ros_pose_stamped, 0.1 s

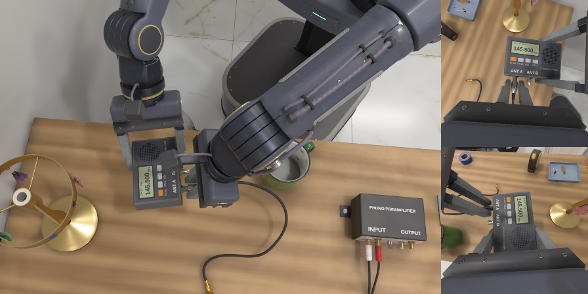R 689 39 121, 41 43 -80, 73 -69 0, 80. L 686 125 132, 29 -27 -92, -69 -73 0, 17. Camera 803 275 815, -28 -22 -94, -64 77 1
right_pose: {position: {x: 0.6887, y: 0.0394, z: 0.1209}, orientation: {x: -0.872, y: -0.376, z: -0.288, w: 0.122}}
right_gripper: {position: 0.0798}
left_pose: {position: {x: 0.6859, y: 0.1252, z: 0.1316}, orientation: {x: 0.910, y: -0.361, z: 0.187, w: 0.076}}
left_gripper: {position: 0.0168}

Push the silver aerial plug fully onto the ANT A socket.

right_pose: {position: {x: 0.6887, y: 0.0395, z: 0.1216}, orientation: {x: -0.872, y: -0.377, z: -0.289, w: 0.123}}
right_gripper: {position: 0.0699}
left_pose: {position: {x: 0.6857, y: 0.1251, z: 0.1315}, orientation: {x: 0.910, y: -0.362, z: 0.188, w: 0.077}}
left_gripper: {position: 0.0283}
